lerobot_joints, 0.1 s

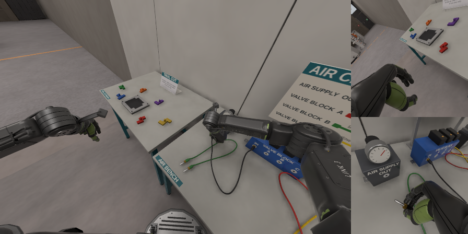R joints 76 32 -98 91 -125 92 -8, 533 -197 62, 37 20 -91, -15 -95 -27, 8, tips 14 34 124, 24 57 125, 5 57 125, -10 43 56, -22 42 51. L joints 59 84 -61 133 50 -84 80, 399 372 205, 0 0 -100, -86 -51 0, 28, tips 15 -26 124, 23 -68 125, 6 -68 126, -10 -41 66, -21 -39 59. Torso joints 457. Base. Camera 104 6 629, 71 4 -70, 5 -100 0
{"right_j1.pos": 75.7, "right_j2.pos": 32.3, "right_j3.pos": -97.8, "right_j4.pos": 91.0, "right_j5.pos": -124.8, "right_j6.pos": 91.6, "right_j7.pos": -8.2, "right_grip.pos": 9, "right_thumb_x.pos": 13.8, "right_thumb_y.pos": 33.7, "right_thumb_z.pos": 124.1, "right_index_x.pos": 24.1, "right_index_y.pos": 57.1, "right_index_z.pos": 124.9, "right_middle_x.pos": 4.8, "right_middle_y.pos": 57.2, "right_middle_z.pos": 124.8, "right_ring_x.pos": -9.9, "right_ring_y.pos": 43.3, "right_ring_z.pos": 55.6, "right_little_x.pos": -21.8, "right_little_y.pos": 41.6, "right_little_z.pos": 50.9, "left_j1.pos": 59.2, "left_j2.pos": 84.2, "left_j3.pos": -61.1, "left_j4.pos": 132.6, "left_j5.pos": 50.2, "left_j6.pos": -83.5, "left_j7.pos": 79.9, "left_grip.pos": 29, "left_thumb_x.pos": 14.9, "left_thumb_y.pos": -25.6, "left_thumb_z.pos": 124.1, "left_index_x.pos": 23.5, "left_index_y.pos": -68.0, "left_index_z.pos": 125.5, "left_middle_x.pos": 6.0, "left_middle_y.pos": -68.3, "left_middle_z.pos": 125.6, "left_ring_x.pos": -9.6, "left_ring_y.pos": -40.6, "left_ring_z.pos": 65.8, "left_little_x.pos": -21.3, "left_little_y.pos": -38.7, "left_little_z.pos": 59.5, "t1.pos": 457.4, "forward.pos": 0.0, "left.pos": 0.0, "turn_left.pos": 0.0}

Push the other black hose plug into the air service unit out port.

{"right_j1.pos": 74.4, "right_j2.pos": 31.1, "right_j3.pos": -95.4, "right_j4.pos": 89.3, "right_j5.pos": -122.4, "right_j6.pos": 93.5, "right_j7.pos": -1.1, "right_grip.pos": 0, "right_thumb_x.pos": 18.6, "right_thumb_y.pos": 60.5, "right_thumb_z.pos": 112.7, "right_index_x.pos": 20.9, "right_index_y.pos": 44.0, "right_index_z.pos": 120.1, "right_middle_x.pos": 4.9, "right_middle_y.pos": 44.3, "right_middle_z.pos": 118.0, "right_ring_x.pos": -10.0, "right_ring_y.pos": 43.6, "right_ring_z.pos": 55.5, "right_little_x.pos": -21.1, "right_little_y.pos": 40.8, "right_little_z.pos": 51.6, "left_j1.pos": 59.2, "left_j2.pos": 84.2, "left_j3.pos": -61.1, "left_j4.pos": 132.6, "left_j5.pos": 50.2, "left_j6.pos": -83.5, "left_j7.pos": 79.9, "left_grip.pos": 29, "left_thumb_x.pos": 14.8, "left_thumb_y.pos": -25.1, "left_thumb_z.pos": 123.8, "left_index_x.pos": 23.5, "left_index_y.pos": -68.0, "left_index_z.pos": 125.4, "left_middle_x.pos": 5.9, "left_middle_y.pos": -68.8, "left_middle_z.pos": 125.2, "left_ring_x.pos": -9.6, "left_ring_y.pos": -40.3, "left_ring_z.pos": 65.2, "left_little_x.pos": -21.2, "left_little_y.pos": -38.7, "left_little_z.pos": 59.5, "t1.pos": 457.5, "forward.pos": 0.0, "left.pos": 0.0, "turn_left.pos": 0.0}
